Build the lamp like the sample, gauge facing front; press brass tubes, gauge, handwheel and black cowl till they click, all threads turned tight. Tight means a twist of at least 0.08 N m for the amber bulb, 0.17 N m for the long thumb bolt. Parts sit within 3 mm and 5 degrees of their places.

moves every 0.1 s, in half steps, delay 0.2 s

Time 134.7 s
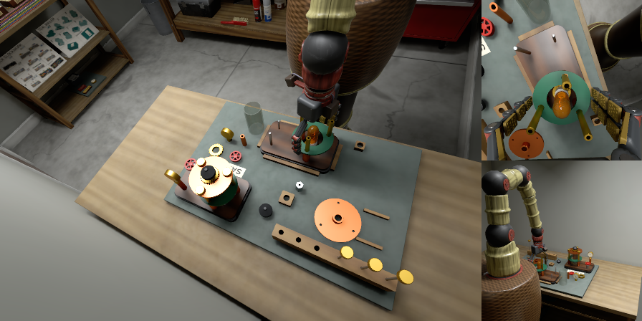C559 R526644346500600500573500569122e542482392

R501484502
R501464502
R500444503
R501432504
R501430504
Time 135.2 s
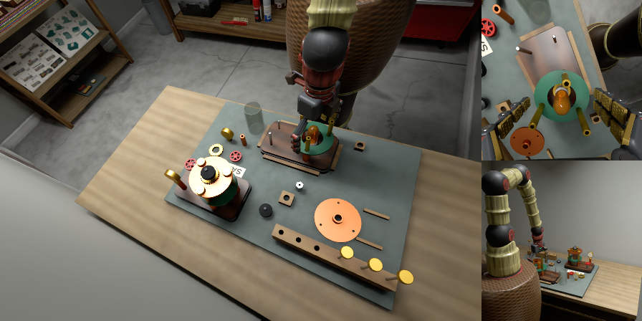C559 R526641345500600500573500569126e543480394

R498436501
R498454501
hold
R500494503
hold
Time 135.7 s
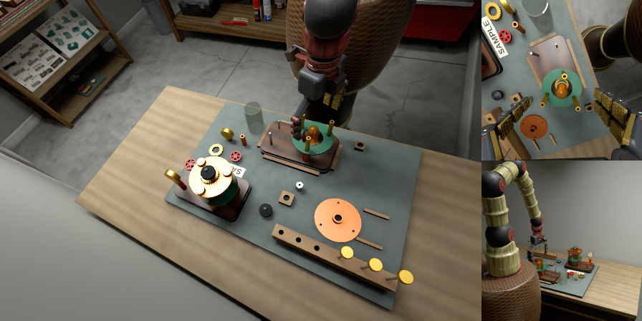C559 R526625346500600499573500569126e545470403

hold
R482492515500512500460
R462490526500526500460
R450492534500534500460
R450496536500536500500
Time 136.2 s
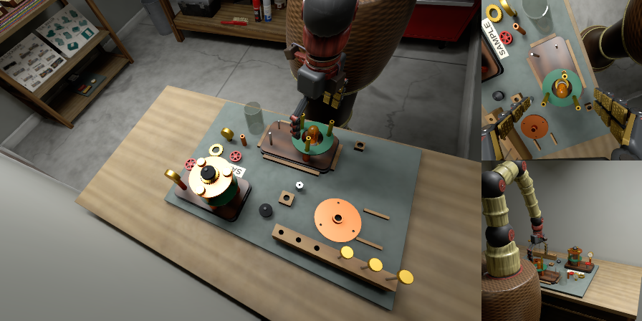C559 R525624346500600500575500566126e545469403

R450498534501536502460
R452498532501538502461
R452498532501538502500
R452498532500536503500
R450498534500536503500
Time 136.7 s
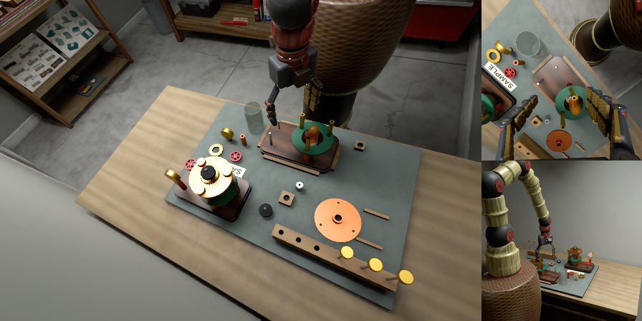C559 R512624355501600500592499538096e539468407

R451500535500536500500
R450500534500536500500
R450500534501536502500
R452500532501538502500
R452502532501538502500
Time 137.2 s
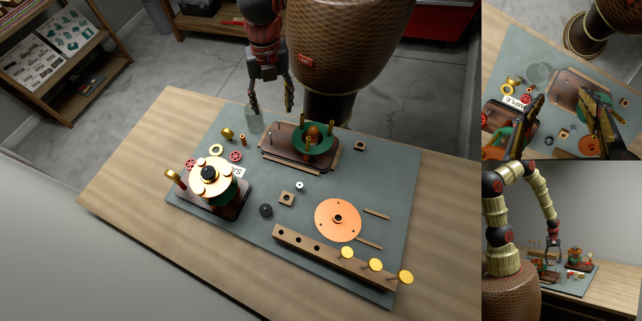C559 R498624363501600500600499505075e533469411

R453502531501536502500
R457504530501532502500
R473512520500520503500
R488516510
R498510504
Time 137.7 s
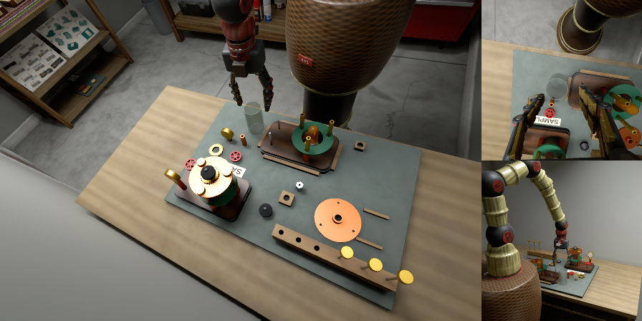C559 R485626371500600500596500471074e526470413

R500500503500498500500
hold
hold
R500512503
R501526502
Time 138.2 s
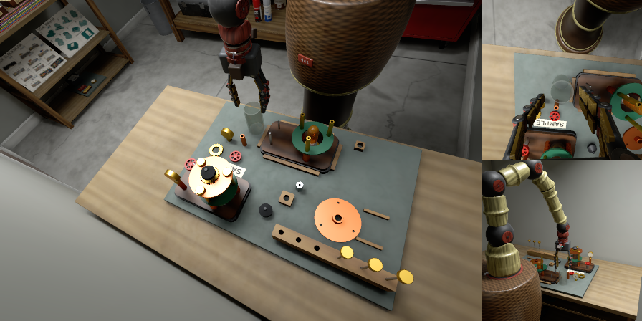C559 R484628372500600500595500469074e524471412

R501528502
R500520503
R501510504
hold
hold
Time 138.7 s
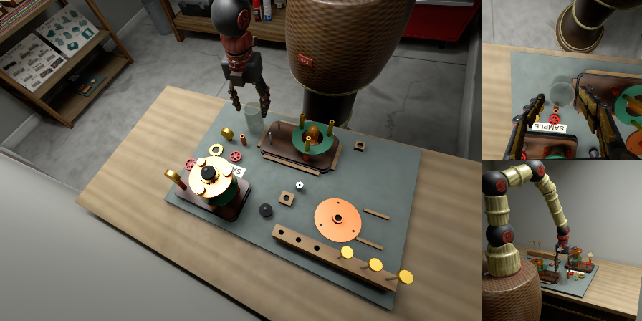C559 R484634372500600500595500469074e522475410

R500496503500500500477
hold
hold
hold
hold
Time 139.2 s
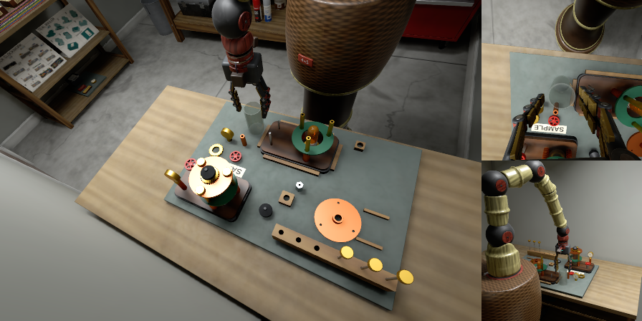C559 R484634372500600500595500469075e522475410

hold
hold
hold
hold
hold
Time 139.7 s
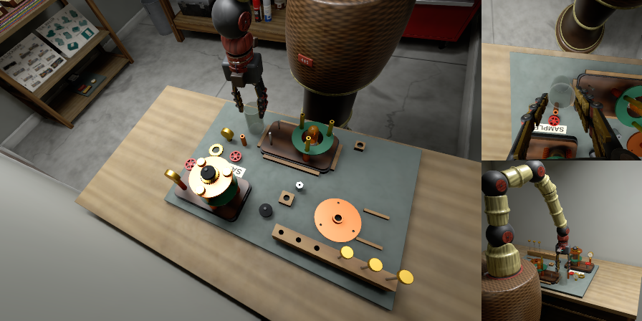C559 R484634372500600500595500469057e522475410

R500492503
R501470502
R503444500
R509422498500502500500
R518410493500504500500
